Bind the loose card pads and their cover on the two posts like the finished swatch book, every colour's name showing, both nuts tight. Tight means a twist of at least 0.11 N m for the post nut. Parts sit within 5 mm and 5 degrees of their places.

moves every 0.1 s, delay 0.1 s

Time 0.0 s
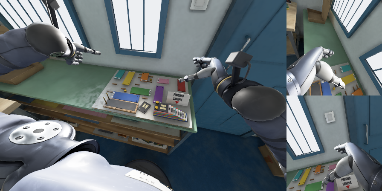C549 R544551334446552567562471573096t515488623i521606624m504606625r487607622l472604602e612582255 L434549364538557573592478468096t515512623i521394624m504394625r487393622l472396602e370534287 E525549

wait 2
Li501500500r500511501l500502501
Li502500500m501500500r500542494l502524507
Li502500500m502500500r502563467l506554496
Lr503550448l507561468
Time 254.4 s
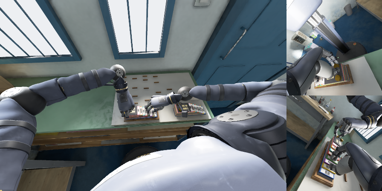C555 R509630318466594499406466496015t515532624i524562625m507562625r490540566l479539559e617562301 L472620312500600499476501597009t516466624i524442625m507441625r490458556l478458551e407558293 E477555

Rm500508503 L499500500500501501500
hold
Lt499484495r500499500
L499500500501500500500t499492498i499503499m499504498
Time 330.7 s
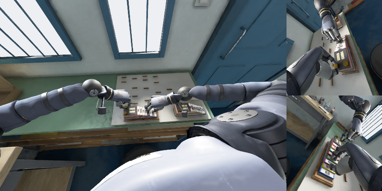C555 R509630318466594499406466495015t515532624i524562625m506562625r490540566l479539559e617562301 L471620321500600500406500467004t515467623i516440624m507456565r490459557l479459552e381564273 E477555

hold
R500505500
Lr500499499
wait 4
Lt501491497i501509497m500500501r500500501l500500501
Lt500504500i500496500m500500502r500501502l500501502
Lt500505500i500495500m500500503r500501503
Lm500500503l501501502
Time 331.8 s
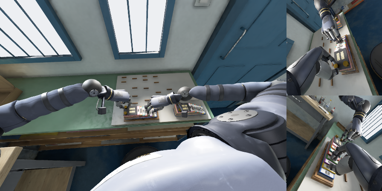C555 R509630318466594499406466495015t515532624i524562625m506562625r490540566l479539559e617562301 L471620321500600500406500467006t515468623i516439624m507455564r490458557l478459552e381564273 E477555

Lt501502500r500500502
Lm500500502l501500502
Lt501499500i499502500r500500501
Lt501492499i501508499m500500502r500500501
Lt501484496i502516496r500500501
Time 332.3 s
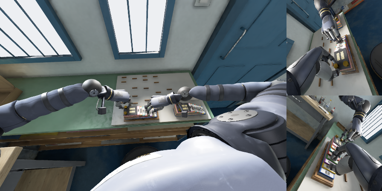C555 R509630318466594499406466495015t515532624i524562625m506562625r490540566l479539559e617562301 L471620321500600500406500467011t516472623i515435624m507455568r490459560l479460555e381564273 E477555

Lt501479494i503520494
Lt497482494i503519493l500500501
L500500501t498482494r500500501
Lt499481494i504519493m500500501
Lt500480493i504519492
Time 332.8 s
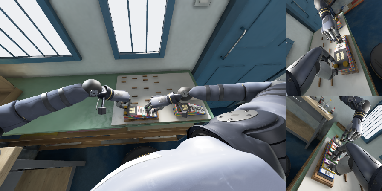C555 R509630318466594499406466495015t515532624i524562625m506562625r490540566l479539559e617562301 L471620321500600500406500467004t513467623i516440624m507455569r490459561l479460556e381564273 E477555

Lt500479493
R500505500 Lt500478494
Rm501505503 Lt501478494i501519492
Li501519493
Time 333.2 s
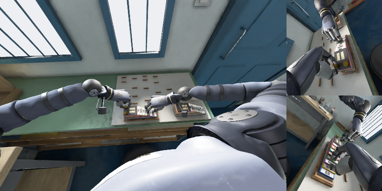C555 R509630318466594499406466495015t515532624i524562625m506562625r490540566l479539559e617562301 L471620321500600500406500467003t513467624i519441624m507455570r490459562l479460556e382564273 E477555

Lt502478494
Lt492496499i505503500
Rm500505503 Lt489498498i506501499
Lt491499498i505500499
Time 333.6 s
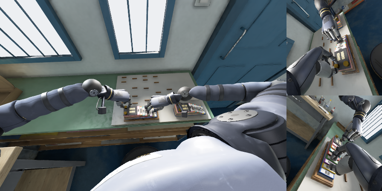C555 R509630318466594499406466495015t515532624i524562625m507562625r490540566l479539559e617562301 L471620321500600500406500467002t509466625i524442625m507455570r490459562l479460556e382564273 E477555

Lt499503499i500496499
R500504500 Lt507507500i494494500
L499499500t512507500i489494500
Rm500505503 Lt512505500i489496500
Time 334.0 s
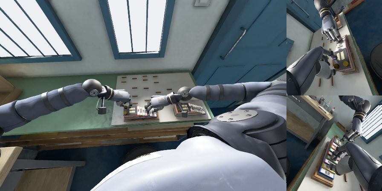C555 R509630318466594499406466495015t515532624i524562625m506562625r490540566l479539559e617562301 L471620321500600500406500467005t504467623i526439624m507455570r490459562l479460556e382564273 E477555

Lt508498499i494502499
Lt504488497i499512497
Lt502480495i503519495
Lt497481495i503519494
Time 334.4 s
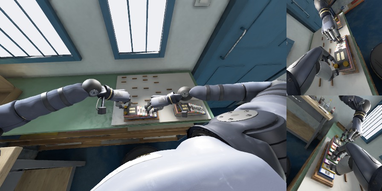C555 R509630318466594499406466495015t515532624i524562625m506562626r490540566l479539559e617562301 L471620321500600500406500467006t516468623i516439623m507455570r490459562l479460556e381564273 E477555

hold
Rm501506502 Lt498481494i503519493
hold
Lt500480493
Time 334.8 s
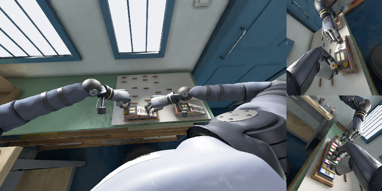C555 R509630318466594499406466495015t515532624i524562625m506562626r490540566l479539559e617562301 L471619321500600500406500467003t514466623i516442624m507455570r490459562l479460556e381564273 E477555

Lt500485495i502514494
R499505499 Lt500484495i502514494
Lt500484496
Rm500505503 Li502515495
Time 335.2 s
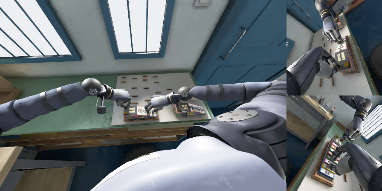C555 R509630318466594499406466495015t515532624i524562625m507562625r490540566l479539559e617562301 L471619322500600500406500467000t514460623i519445623m507455570r490459562l479460556e381563273 E477555

R500505500 Lt490502501i506500501
L500507500t487504500i507498500
R500504500m500506503 Lt486505499i506495500
Lt490507499i503494500
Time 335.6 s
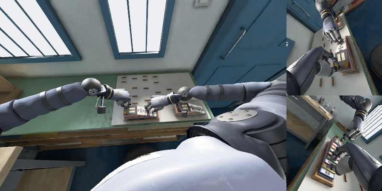C555 R509630319466594500406466495015t515532624i524562625m506562625r490540566l479539559e617562302 L471618321500600500406500467000t511460624i525446624m507455570r490459562l479460556e381563273 E477555

L498506504t496509500i497494501
Lt502511500i490493500
Lt507511501i488495500
Lt506507501i492499500
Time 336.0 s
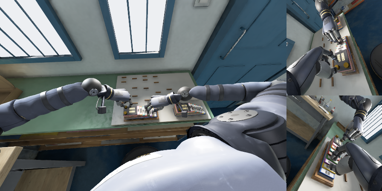C555 R509630318466594499406466495015t515532624i524562625m506562625r490540566l479539559e617562301 L472619321500600500406500467001t510462622i524438625m507455570r490459562l479460556e381563273 E477555

Lt504499500i497508498
R500505500m501505502 Lt503491498i502517496
Lt503486496i503520494
R500504500 Lt499488496
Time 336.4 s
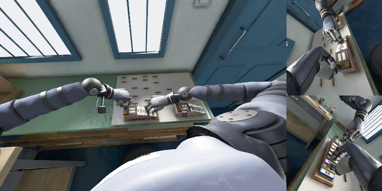C555 R509630318466594499406466495015t515532624i524562625m506562625r490540566l479539559e617562301 L471619322500600501406500467000t514462621i516443623m507455570r490459562l479460556e382563273 E477555

hold
Lt499487495i502512494
Lt500486495i503512494
R499505500 Lt500485495i503513494
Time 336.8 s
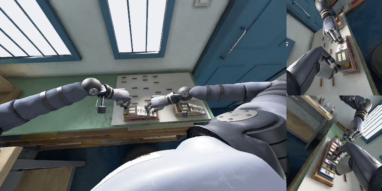C555 R509630318466594499406466495015t515532624i524562625m507563625r490540566l479539559e617562301 L471619322500600501406500467000t514462622i517446623m507455570r490459562l479460556e381563273 E477555

Rm500504503
Lt499485495
hold
Lt499485495
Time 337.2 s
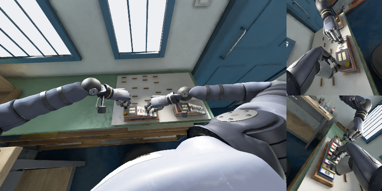C555 R509630318466594499406466495015t515532624i524562625m506561625r490540566l479539559e617562301 L471619322500600501406500467000t514460622i519445623m507455570r490459562l479460556e381563273 E477555

Lt493505501i505496501
L500506498t491508501i507493501
Rm501506503 Li505492501
R500505500 L498505501t497509501i500494501
Lt502510501i494496500
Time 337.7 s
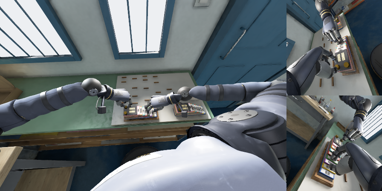C555 R509630319466594500406466495015t515532624i524562625m506562625r490540566l479539559e617562301 L472619322500600500406500467000t510461622i525439624m507455570r490459562l479460556e381563273 E477555

Lt505510501i491497500
Lt505509502i493499500
L498504499t504503501i497505499
Lt503494499i501514497
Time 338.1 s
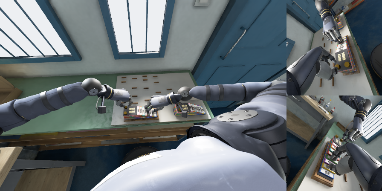C555 R509630318466594499406466495015t515532624i524562625m507562625r490540566l479539559e617562301 L471619322500600501406500467003t513464621i516435624m507455570r490459562l479460556e381563273 E477555

Lt504487496i503520494
Rm500505503 Lt500487496i503517494
R500504500
hold
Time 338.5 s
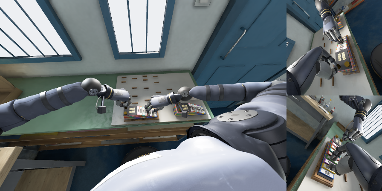C555 R509630318466594499406466495015t515532624i524562625m506562625r490540566l479539559e617562301 L471619322500600501406500467000t513461622i517445623m507455570r490459562l479460556e381563273 E477555

Rm500506502
Lt500487495
hold
R500504500 Lt500486495i503514494
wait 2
Lt496506501i503495501
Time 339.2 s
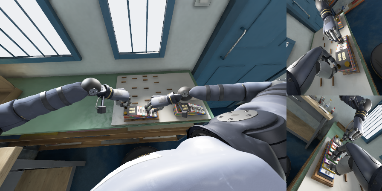C555 R509630318466594499406466495015t515532624i524562625m506562625r490540566l479539559e617562301 L471619322500600501406500467000t514460622i518445623m507455570r490459562l479460556e381563273 E477555

Lt494509501i503492501
Lt494510501i504491501
L499504499t497509501i501492501
R499504500 Lt501509502i497497500
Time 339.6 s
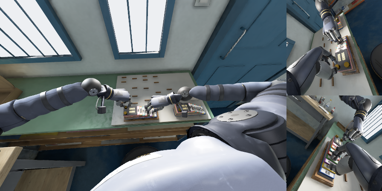C555 R509630318466594499406466495016t515532624i524562625m506563625r490540566l479539559e617562301 L471619321500600500406500467000t511462621i521439624m507455570r490459562l479460556e381563273 E477555

R499505500m500504503 Lt504509502i494498500
Lt506504501i495499500
R500504500 Lt504498500i497503500
Rm501505503 L500500501t502489498i500511498
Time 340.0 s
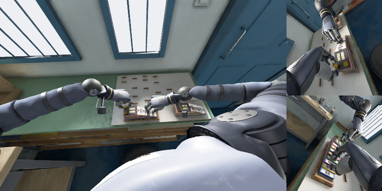C555 R509630318466594499406466495015t515532624i524562625m506562625r490540566l479539559e617562301 L471620321500600500406500467011t514471623i516435624m507455570r490459562l479460556e382564273 E477555

Lt501481495i502519495
Lt501480494i503519494
R500504500 Lt497483495
Rm500505502
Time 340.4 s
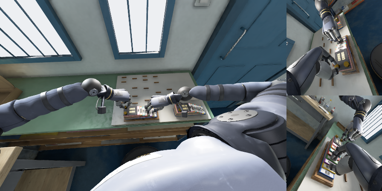C555 R509630318466594499406466495015t515532624i524562625m507562626r490540566l479539559e617562301 L471619322500600500406500467000t516462622i517445623m507455570r490459562l479460556e381563273 E477555

Lt497487495
Li503513494
hold
hold
Lt497486495
